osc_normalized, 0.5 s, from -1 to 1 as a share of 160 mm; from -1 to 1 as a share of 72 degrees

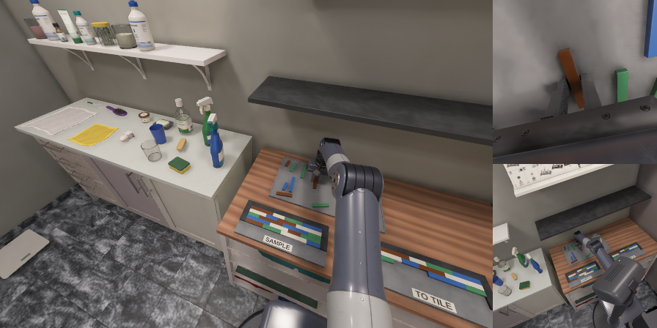R 724 117 843, 7 1 -100, -9 100 0, 22. Base. Camera 18 187 1535, 67 29 -69, 40 -92 0

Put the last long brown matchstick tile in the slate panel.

[0.002, 0.002, 0.000, 0.000, 0.000, 0.000, 1.00, 0.000, 0.000, 0.000]
